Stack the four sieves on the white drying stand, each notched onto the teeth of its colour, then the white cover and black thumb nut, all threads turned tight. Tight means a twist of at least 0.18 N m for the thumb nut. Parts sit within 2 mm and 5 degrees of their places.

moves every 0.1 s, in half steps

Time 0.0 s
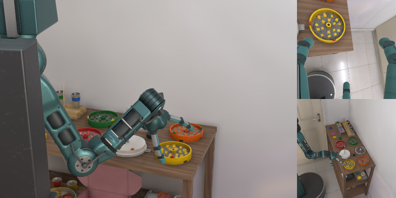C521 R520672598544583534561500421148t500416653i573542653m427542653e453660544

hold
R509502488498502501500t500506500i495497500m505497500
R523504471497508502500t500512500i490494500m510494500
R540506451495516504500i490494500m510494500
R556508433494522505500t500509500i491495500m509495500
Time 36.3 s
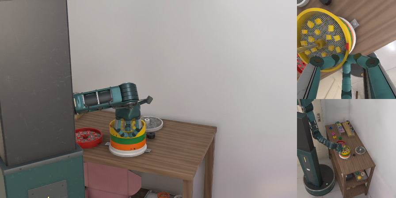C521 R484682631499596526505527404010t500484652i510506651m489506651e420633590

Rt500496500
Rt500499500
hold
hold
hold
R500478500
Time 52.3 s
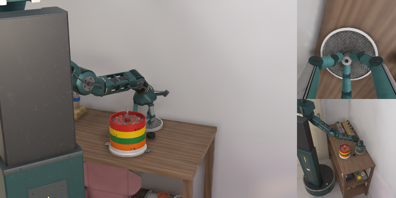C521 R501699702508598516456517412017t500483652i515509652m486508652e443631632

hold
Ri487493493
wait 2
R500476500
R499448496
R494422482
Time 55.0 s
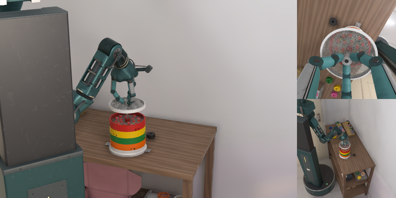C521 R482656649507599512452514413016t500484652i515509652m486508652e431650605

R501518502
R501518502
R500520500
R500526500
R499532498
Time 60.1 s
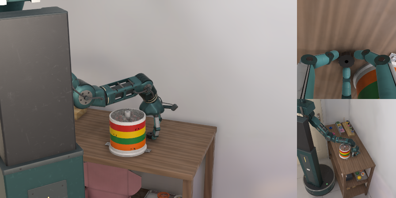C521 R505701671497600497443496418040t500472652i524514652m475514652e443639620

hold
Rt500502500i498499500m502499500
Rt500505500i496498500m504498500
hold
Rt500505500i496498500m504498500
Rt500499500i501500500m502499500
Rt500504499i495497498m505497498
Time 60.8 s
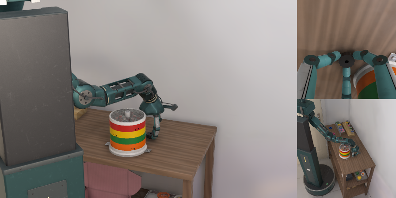C521 R505701671497600498443496418033t500475653i522513653m478513653e443639620

Rt500508496i490494495m510494495
Rt500512495i486492493m514492493
hold
Rt500510496
hold
hold
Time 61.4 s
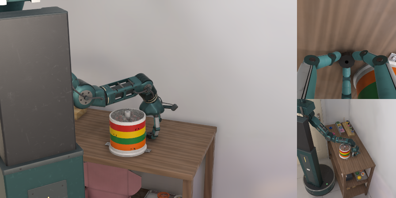C521 R505701671497600498443496418030t500477652i520512652m480512652e443639620

R498476501
R498450501500502500500
R500424503
R498406501498502501500
R496394501500502500500
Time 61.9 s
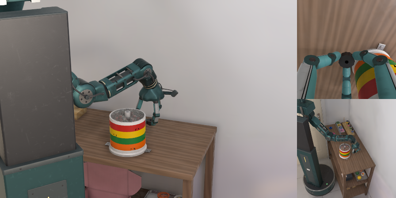C521 R505687671497600498442496418030t500477652i520512652m480512652e443638620

R490392497500502500500
R479396486
R468404472
R452424452
R439444436
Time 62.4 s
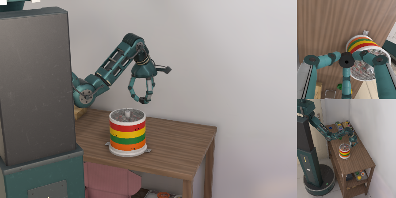C521 R496659664498600498442497419030t500477652i520512651m480512652e444638620

R433466428498498501500
R436482428
R447494442497498502500
R462500461
R481502479500498503500
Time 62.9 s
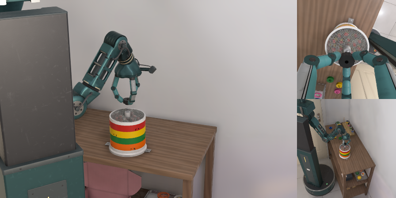C521 R483656649498600497443497418030t500477652i520512651m480512652e437645613

hold
hold
hold
R501508502
R503516500
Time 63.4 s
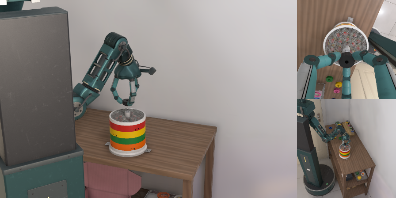C521 R483657649497600498443496418030t500477652i520512651m480512652e436646612

R503518500
R500516500
R500514500
R500512500
R500512500
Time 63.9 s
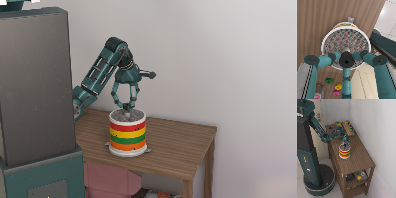C521 R483660649497600497443496418030t500477652i520512651m480512652e434647610

R500512500
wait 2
Rt500507497i491494496m510494496
Rt500503499i497498499m503498499
Rt500499500i501500500m499500500
Rt500499500i501501500m499501500
Rt500498500i502501500m499501500
Rt500498500i502501500m498501500
Rt500494500i505503500m495503500
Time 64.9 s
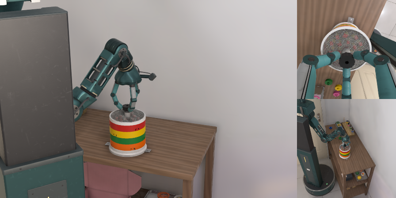C521 R483662649497600498443496418035t500475652i523513652m477513652e433648610

Rt500488500i510506500m489506499
Rt500484500i514508500m486508500
Rt500481500i516509500m484509500
Rt500481500i517510500m484509500
Rt500483500i515509500m485508500
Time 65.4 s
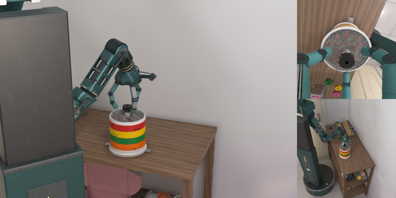C521 R483662649497600497443496418077t500452652i540523652m459523652e433648610

hold
hold
Ri502501500
hold
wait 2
R489502486502500499500
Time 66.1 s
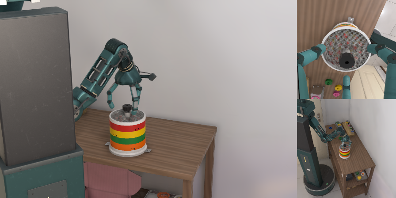C521 R483662649497600498443496418099t500442652i550529652m450529652e433648610

R478504472503500498500
R473504463503500495500
R475504461503500495500
R489502463
R504502466
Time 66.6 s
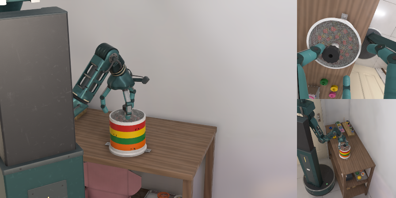C521 R478663641501600501443501418102t500438652i550529652m450529652e427652603

R507502464
R496500462t500507501
R481500466t500508501
R467500475t500510501
R457502491t500512501
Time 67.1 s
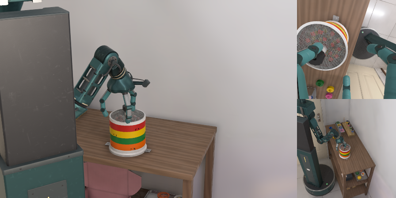C521 R478663632501600500442501419102t500438652i550529652m450529652e425654600

R453502509t500510500
R461502525
R476502534t500499500
R493502536t500496500
R507500535t500493500
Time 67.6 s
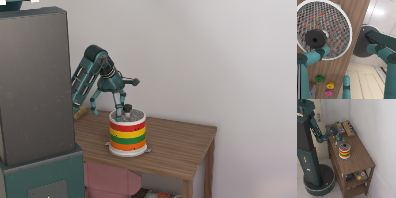C521 R469663636501600500443500418094t500451652i550529652m450529652e421655601

R521500530t500491500
R534500524t500488500
R543500512t500487500
R548500496t500487500
R541500478t500494500
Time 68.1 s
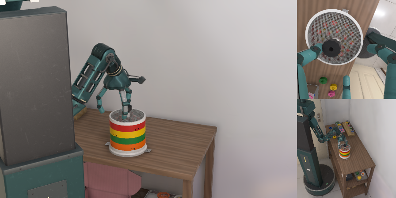C521 R475663642500600500444500417102t500438652i550529652m450529652e426653604

R526498469t500499500
R507498467t500501500
R492498468t500504500
R481500472t500507500
R471502479t500511500
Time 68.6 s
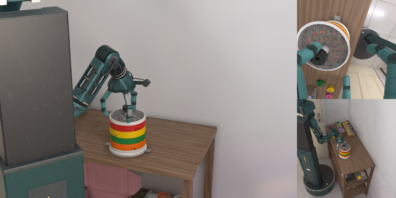C521 R478663634501600500442501418106t500432652i550529652m450529652e426653600

R460500491t500513501
R452500504t500513501
R453500524t500508500
R466502537t500501500
R489502541t500497500
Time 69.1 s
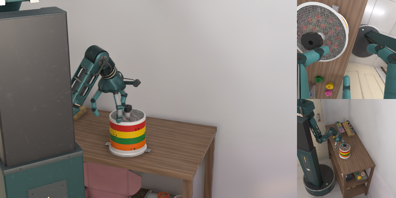C521 R470663634501600500442501418095t500449652i550529652m450529652e421655600

R508502537t500496500
R524500527t500493500
R533500520t500490500
R540500509t500488500
R548500496t500488500
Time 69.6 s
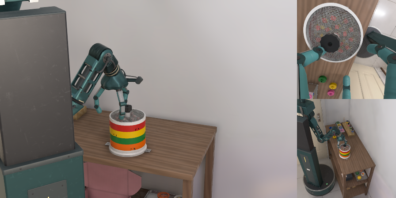C521 R473663642500600500445500417099t500442652i550529652m450529652e424653603

R541500478t500495500
R528500468
R507498464t500501501
R491498466t500503501
R479500473t500505501
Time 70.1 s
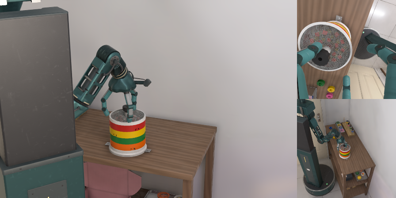C521 R479663635501600500443501418105t500433652i550529652m450529652e427653601

R470500481t500509500
R461500493t500511500
R454500506t500512500
R453500524t500507500
R464502538
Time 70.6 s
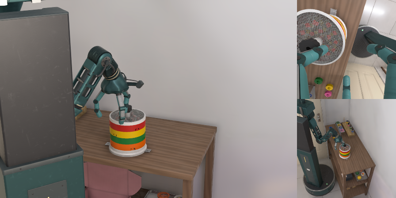C521 R471663632500600500442501419095t500448652i550529652m450529652e421655599

R488502543t500497500
R507502538t500495500
R512500521t500493500
R509500505t500490500
Rt500490500
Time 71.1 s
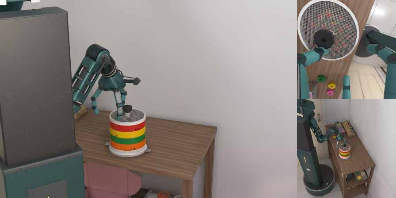C521 R469663640500600500444500417095t500448652i550529652m450529652e421654602

R506500501t500490500
Rt500491500
Rt500492500
Rt500493500
hold
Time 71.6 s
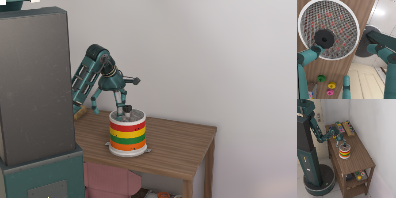C521 R469663640500600500444500417101t500440653i550529652m450529652e422654602

hold
Rt500498500
Rt500499500
Rt500501500
hold
R507500499t500502500
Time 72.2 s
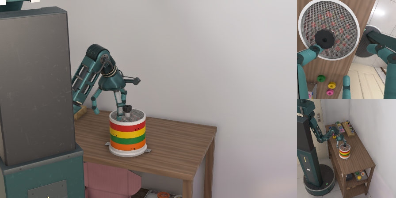C521 R470663640500600500444500417102t500438652i550529652m450529652e422654602

R519500505t500502500
R530502509t500502500
R538502503t500502500
R539502492
R534500478t500504500
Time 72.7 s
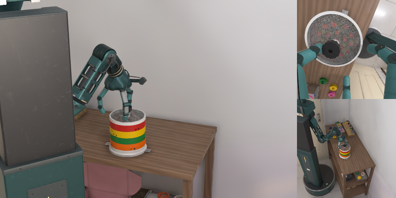C521 R476664642500600500444500417102t500438652i550529652m450529652e426653603

R521500468t500505500
R507500464t500506500
R492500463t500507500
R478500469t500509500
R465500479t500510500
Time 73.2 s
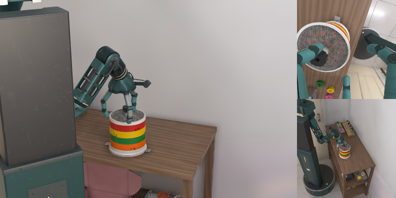C521 R479664633501600500442501418103t500437652i550529652m450529652e425653600

R457500493t500511500
R453500509
R461502525
R476502534t500497500
R493502536t500495501
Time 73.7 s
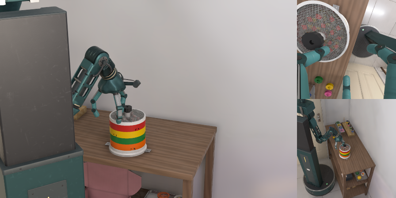C521 R469664635501600500443500418093t500451652i550529652m450529652e420655600

R509500534t500492501
R522500528t500490501
R534502524t500487500
R543500509t500486500
R549500497t500488499
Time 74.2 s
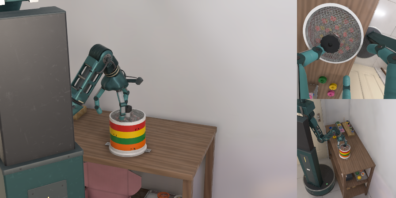C521 R473664642500600500445500417101t500440652i550529652m450529652e424653603

R536500497
R518498506t500499500
Rt500504500
Rt500505500
Rt500505500
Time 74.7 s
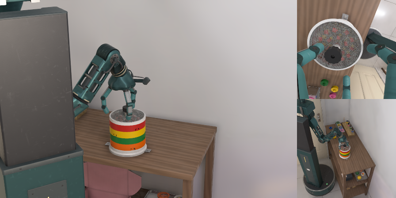C521 R478664642500600500443500418101t500439652i550529652m450529652e427652604

hold
hold
hold
R499500498
hold
